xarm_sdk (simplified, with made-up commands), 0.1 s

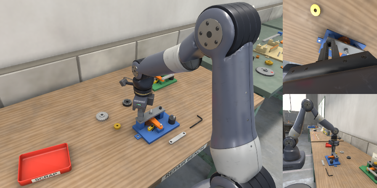R 484 -21 78, 0 0 -100, 66 -76 0, 12. Base. Camera 14 365 641, 63 -51 -59, -60 -80 5
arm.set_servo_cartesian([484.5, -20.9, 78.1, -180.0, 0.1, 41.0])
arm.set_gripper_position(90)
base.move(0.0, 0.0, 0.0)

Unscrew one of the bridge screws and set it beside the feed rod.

arm.set_servo_cartesian([484.6, -21.1, 78.5, -180.0, 0.1, 68.5])
arm.set_gripper_position(0)
base.move(0.0, -0.1, 0.0)
